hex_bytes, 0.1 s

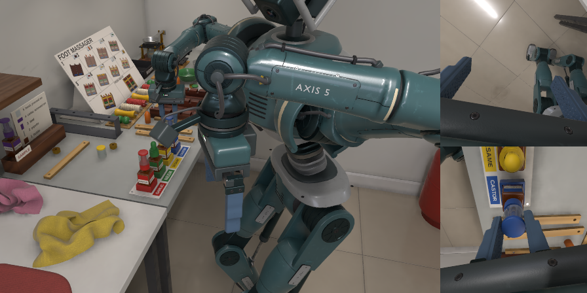R -164 619 1149, 1 99 11, -100 0 5, 29. L 5 380 458, 0 100 0, -25 0 97, 110. Base. Camera 753, 0 53 85, 100 -1 0

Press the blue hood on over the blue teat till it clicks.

7EC7FD7FF7EE7FE73DCAD800800800800800800000800800800
